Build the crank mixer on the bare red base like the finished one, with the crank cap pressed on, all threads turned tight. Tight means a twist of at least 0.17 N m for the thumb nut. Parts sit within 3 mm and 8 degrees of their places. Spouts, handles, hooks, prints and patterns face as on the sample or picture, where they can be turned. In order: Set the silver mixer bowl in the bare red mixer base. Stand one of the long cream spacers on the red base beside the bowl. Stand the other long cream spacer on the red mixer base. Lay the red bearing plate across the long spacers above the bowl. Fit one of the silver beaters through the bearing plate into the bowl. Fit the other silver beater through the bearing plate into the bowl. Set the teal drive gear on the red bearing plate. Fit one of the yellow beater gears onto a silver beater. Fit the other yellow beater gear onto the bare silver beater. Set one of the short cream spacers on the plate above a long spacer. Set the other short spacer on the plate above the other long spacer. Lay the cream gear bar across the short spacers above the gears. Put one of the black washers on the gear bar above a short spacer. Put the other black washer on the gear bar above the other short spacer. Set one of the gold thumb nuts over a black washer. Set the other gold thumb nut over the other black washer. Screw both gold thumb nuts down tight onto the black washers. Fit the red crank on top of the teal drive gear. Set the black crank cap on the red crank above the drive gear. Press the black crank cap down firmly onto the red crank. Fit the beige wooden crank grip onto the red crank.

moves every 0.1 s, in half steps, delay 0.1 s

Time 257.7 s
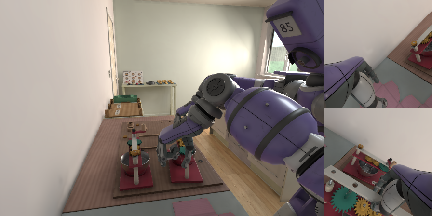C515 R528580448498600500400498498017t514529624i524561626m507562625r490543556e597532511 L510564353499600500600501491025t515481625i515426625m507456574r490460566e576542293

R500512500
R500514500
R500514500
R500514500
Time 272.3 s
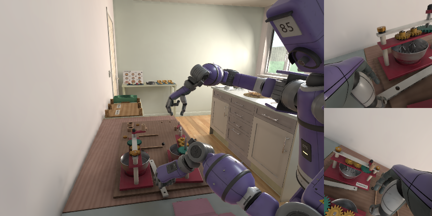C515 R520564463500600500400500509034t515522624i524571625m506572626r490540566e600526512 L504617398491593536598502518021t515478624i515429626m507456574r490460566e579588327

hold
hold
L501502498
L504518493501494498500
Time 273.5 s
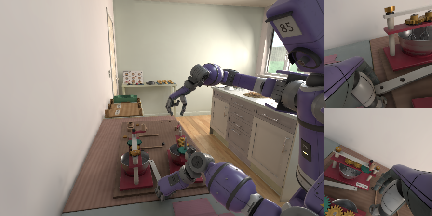C515 R520564463500600500400500509034t515522624i524571625m506572626r490540566e600526512 L505627396489593536596499530021t515478624i515429626m507456574r490460566e583592328

Lt500498500i500504500
Lt500495500i500506500
Li500507500
Lt500495500i500507500
Lt500496500i500507500
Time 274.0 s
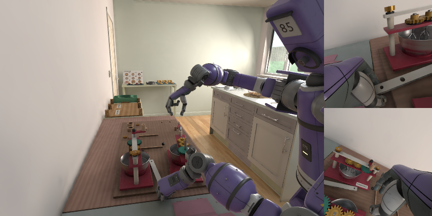C515 R520564463500600500400500509034t515522624i524571625m506572626r490540566e600526512 L505628396490593536596499530015t515474624i515434626m507456574r490460566e583592328

Lt500496500i501507500
Lt500496499i501506498
Lt501489497i502512496m500500498r500500498
Lt502481494i503518493m500500497r500500497
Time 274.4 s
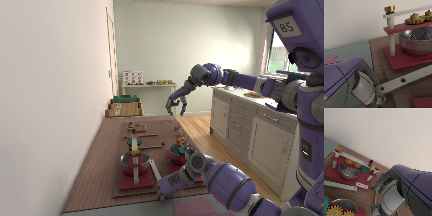C515 R520564463500600500400500509034t515522624i524571625m506572626r490540566e600526512 L505628396489593536596499530011t515473625i516439626m507456574r490460566e583592328

Lt502479493i503519492m500500497r500500497
Lt501479493i503521492m500500497r500500497
Lm500500497r500500497
Lm500500497r500500497
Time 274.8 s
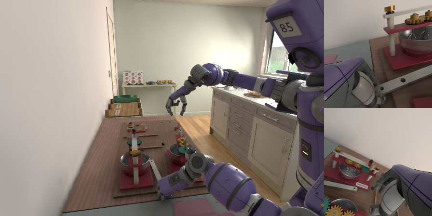C515 R520564463500600500400500509034t515522624i524571625m506572626r490540566e600526512 L505628396489593536596499530009t515471624i515440626m507456570r490460562e583592328

Lt502480494m500500497r500499497
hold
R500502496 L500498500m500500497r500499497
R494512475498496499500 L500492500
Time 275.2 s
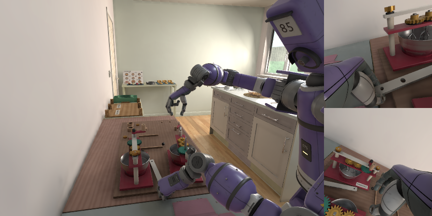C515 R520564463500600500400500509034t515522624i524571625m506572626r490540566e599526512 L505628396489593536595499530009t515471624i515440626m507456567r490459558e583592328

R489526450498492499500 L500484500t503479493m500500497r500499498e492492494
R483538425498488499500 L501482494
R481548406497486501500 L503484488
R479550398497484501500 L506488474
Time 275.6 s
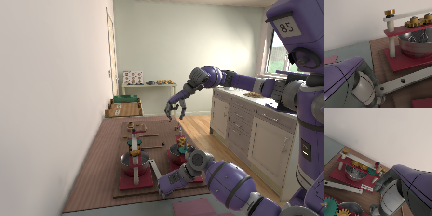C515 R517570451501600499400501502034t515522624i524571625m506572626r490540566e591528506 L505625395490593536596499530009t515471624i515440626m507456564r490458556e582591327

R480550396497484501500e439516448 L511494463
R480550396497484501500e441516444 L514498453
R481550399497484501500e446520442 L514500453
R481552399497484501500e449526437 L514500453
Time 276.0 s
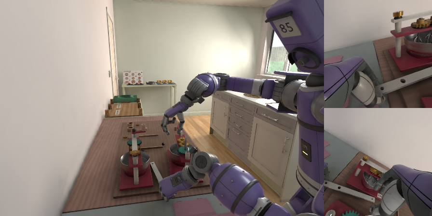C515 R513580430501600498400500491034t515522624i524571625m506572626r490540566e579532495 L508624388489593536595499530009t516471624i515440626m507456564r490458556e586590319

R479548398497484501500e450526433 L513498455
R481552399497484501500e455530429 L516502454
R481554399496482498500e458534426 L515502452
R481554408497482501500e467534430 L511498454
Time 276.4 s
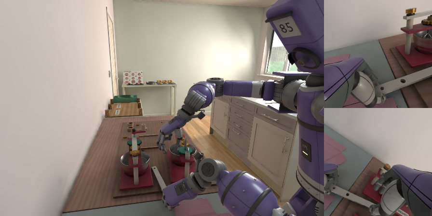C515 R509591409501600496402500479034t515522624i524571625m506572626r490540566e569537480 L511624378489593536595499530009t516471624i515440626m507456564r490458556e590588311

R483568421497484501500e474540436 L513502455
R489570441497490501500 L514498453
R493566465 L514498453
R497562483 L515500456
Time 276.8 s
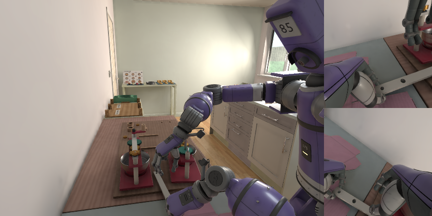C515 R506604394502600495404501471034t515522624i524571625m506572626r490540566e565546469 L513624369489593536596500530009t516471624i515440626m507456564r490458556e595586303

R499554493 L511500463
R499530497 L506500478
Lt501480494m500499499r500499500
R499500502
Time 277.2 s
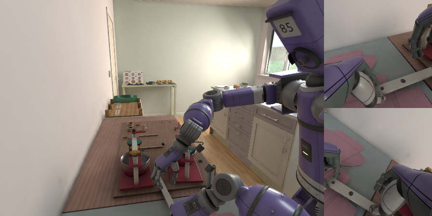C515 R506613392502600495404500471034t515522624i524571625m506572626r490540566e566550467 L515624363489593536596499530009t516471624i515440626m507456564r490458556e598584299

L500500500
hold
hold
R500522500500498500500
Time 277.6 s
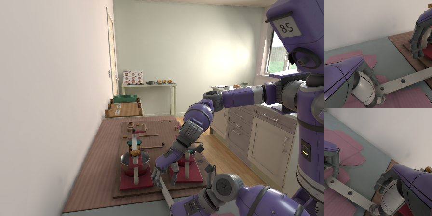C515 R506613392502600494404500471034t515522624i524571625m506572626r490540566e566550467 L515624363489593536596499530010t515472624i515440626m507455563r490457556e598584299

R503542499
R504548500498498499500e504520495
R502540501
R500532500
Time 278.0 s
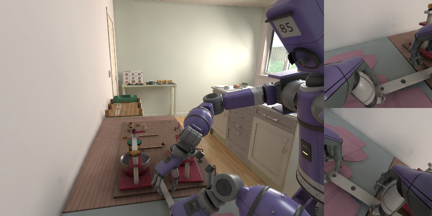C515 R506621393502600494405500469034t515522624i524571625m506572626r490540566e566554466 L515624363489593536596499530010t515472624i515440626m507455563r490457556e598584299

R501530498
R500516500
hold
Lt502479493
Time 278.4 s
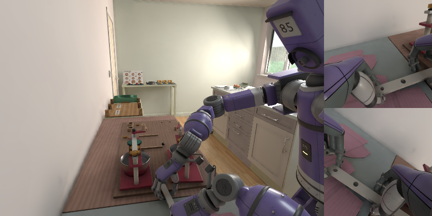C515 R507625392502600494405500469034t515522624i524571625m506572626r490540566e567556465 L515624363489593536596499530010t515472624i515440626m507455563r490457556e598584299

Rt500503500i500498500m500497500
Rt500506500i500496500m500495500
Rm500495500
Rt500505500i500496500m500494500
Rt500504500i500496500m500494500
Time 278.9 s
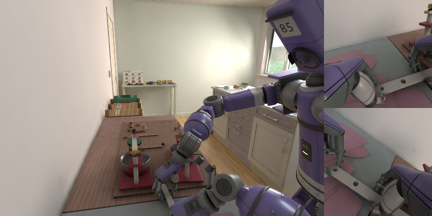C515 R507625392502600494405500469025t515527624i524568625m506567626r490540566e567556465 L515624363489593536596499530010t515471624i515440626m507455563r490457556e598584299

Rt500504500m500494500
Rt500499500i500496500m500499499
Ri500496500m500500499
Ri500496500
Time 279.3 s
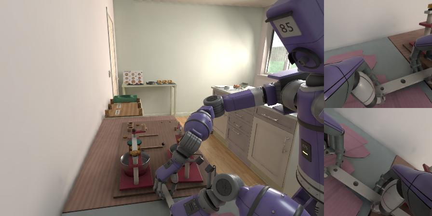C515 R507625392502600494405500469021t515527625i524563625m506563626r490540566e567556465 L515624363489593536596499530010t515471624i515440626m507455563r490457556e598584299

Rt501511497i499498499m500495498
Rt502520495i498495498m499491497r500500497
Rt502526492i498491497m499488496
Rt502523492r500500497
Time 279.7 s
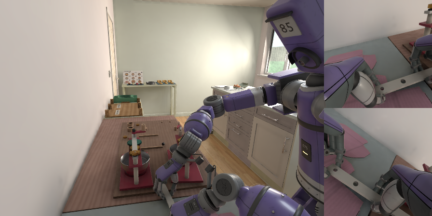C515 R507625392502600494405500469017t515530624i523563625m506563625r490540564e567556465 L515624363489593536596499530009t515471624i515440626m507455563r490457556e598584299

Ri499490496r500500497
Rm500487494
Rr500500497
hold
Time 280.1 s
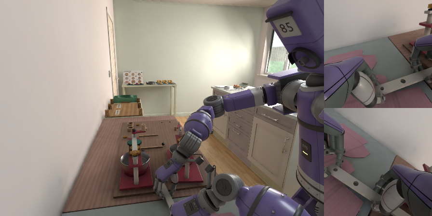C515 R507625392502600494405500469017t515530624i524562625m507562625r490540560e567556465 L515624363489593536596499530009t515471624i515440626m507455563r490457556e598584299

Ri498490497r500501497 Lt502484496i503516495
Lt501495499i501505499
Lt500501500i500499500
Rr500501499 Lt500501500
Lt500502500i500499500
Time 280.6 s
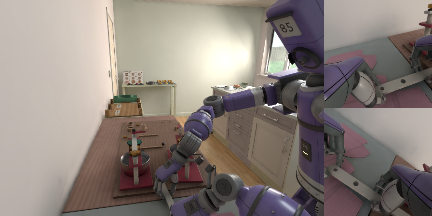C515 R507625392502600494405500469017t515530624i523562625m507562625r490542557e567556465 L515624363489593536596499530013t515474624i515437626m507455563r490457556e598584299

Lt500502500i500498500
Rr500501499 Lt500505500i499493499m500500502r500501501
Lt500510500i499488499m500499504r500501505
Lt500507500m499501505r500503506
Lt500503500m499502508r500502507
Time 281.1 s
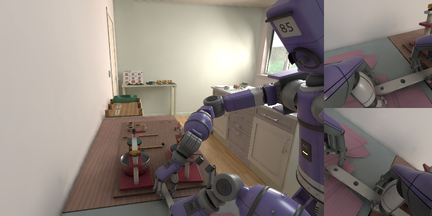C515 R507625392502600494405500469017t515530624i523563625m507562625r490543556e567556465 L515624363489593536596499530026t515482624i515427625m507455567r490459560e598584299

Lt500499500m500502507r500501505
Lt500499500
Li500501500m500500502
Lr500500501
hold
Lm500500501
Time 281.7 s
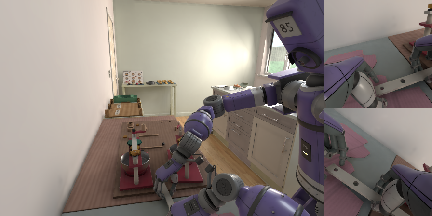C515 R507625392502600494405500469017t515530624i523563625m507562625r490543556e567556465 L515624363489593536596499530025t515481624i515425625m506457574r490460566e598584299

hold
R500496500 L500496500
R500478500 L500474500
R500452500 L500448500
R500428500 L500426500e478472489
R500410500 L501414503
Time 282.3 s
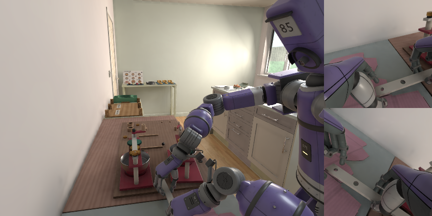C515 R507619392502600494405500469017t515530624i523563625m507562625r490543556e567554466 L515617363489593536595499530025t515481624i515425625m506457574r490460566e597583298

R501406503e492444516 L500412509
R503406508t501522493i499491498m498486494e496442518 L499418515498504499500
R508408524500502500500e503446530 L499438520495516502500
R515412543502504501500e514452545 L497456519491528505500
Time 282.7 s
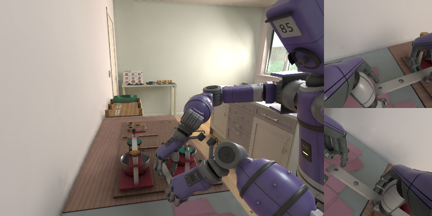C515 R507597394502600494405500470017t515530624i523563625m506562625r490543556e566541472 L515598365490593535597501526025t515481624i515425625m506457574r490460566e589576298

R527428567502508501500e525460563 L499470520489536504500
R534438586502512501500e536464576 L497468523489538504500
R538454599502514501500e545472580 L500474527489536504500
R539458602504514502500e552476579 L499472529489536504500
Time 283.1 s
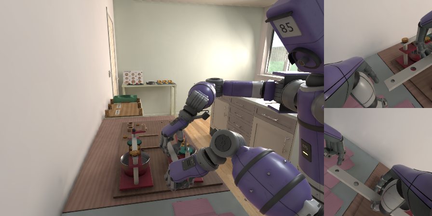C515 R514584411500600495403499477017t515530624i523563625m505561625r490543556e573534487 L515592370496596529600504500025t515481624i515425625m506457574r490460566e585572298

R541462603504514500500e560478578 L499472529489536504500
R538462603504514500500e564480574 L499472529489536504500
R539462606502514501500e573482574 L498474530489538504500
R539464602502512501500e575488566 L500474531489538504500
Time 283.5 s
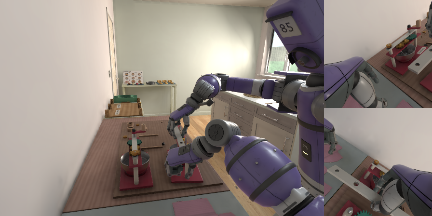C515 R521577432498600497401498487017t515530624i523563625m505561625r490543556e586530502 L515587375500598522596506474025t515481624i515425625m506457574r490460566e580568300

R537478596502512501500e575494557 L498472530488538505500
R531500578503510499500e563502544 L500472531488536505500
R519526547503506499500e539510526 L498476530489536504500
R506540519 L498476530489536504500
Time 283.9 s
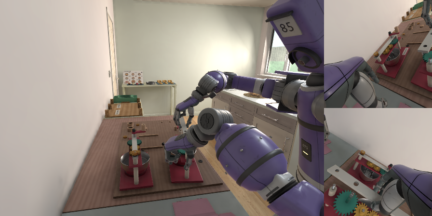C515 R528576448497600498400497493017t515530624i523563625m505561625r490543556e598530512 L515581381502599513586506449025t515481624i515425625m506457574r490460566e574565305

R501530503 L499474529489536504500
L501474530489536504500
L501472530489536504500
R500498500t500522493i499491497m500488494 L501474530491534505500
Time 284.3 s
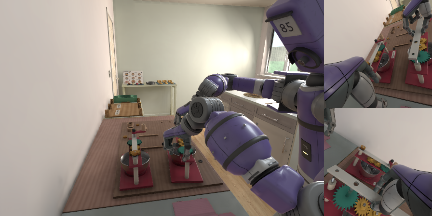C515 R528580448498600499400498494017t515530624i523563625m505561625r490543556e599532512 L515576387501600505570503428025t515481624i515425625m506457574r490460566e568560311

L499480524492528503500
L499486515495520502500
L500492509497512501500
hold
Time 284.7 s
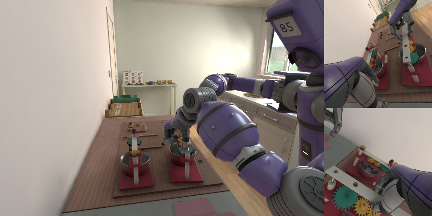C515 R528580448498600499400498493017t514530625i523562625m506561625r490543556e599532512 L515573391500600501557501418025t515481624i515425625m506457574r490460566e564557315

hold
hold
R498500499498500499500
hold
R498500499496500500500
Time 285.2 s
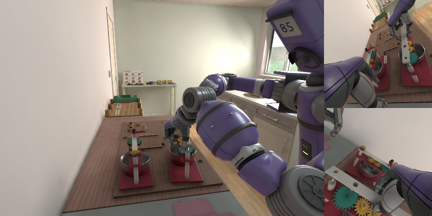C515 R528580448498600498400498493017t514530625i523562625m506561625r490543556e599532512 L515573391500600501557501418025t515481624i515425625m506457574r490460566e564557315

R500500500496500500500
R500502500496500500500
R500502500496498500500
R498502499496498500500
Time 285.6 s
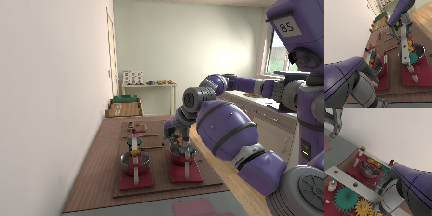C515 R527580448498600495400497493017t514530625i523562625m506561625r490543556e600532512 L515573391500600501557501418025t515481624i515425625m506457574r490460566e564558315

R498504499496500498500
R500510500
R500516500
R500518500
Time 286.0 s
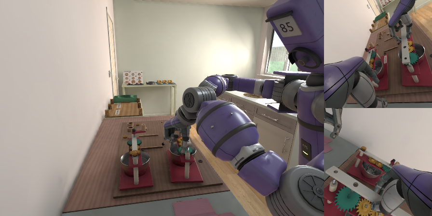C515 R527582448499600493400498493017t514530625i523562625m506561625r490543556e600533513 L515573391500600501557501418025t515481624i515425625m506457574r490460566e564558315

R500518500
hold
hold
hold
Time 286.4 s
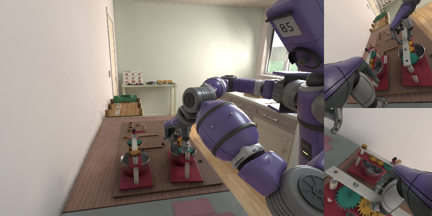C515 R527584448499600493400498493017t514530625i523562625m506561625r490543556e600534513 L515573391500600501557501418025t515481624i515425625m506457574r490460566e564558315

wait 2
R500502500
R500504500
R500506500
R500504500
hold
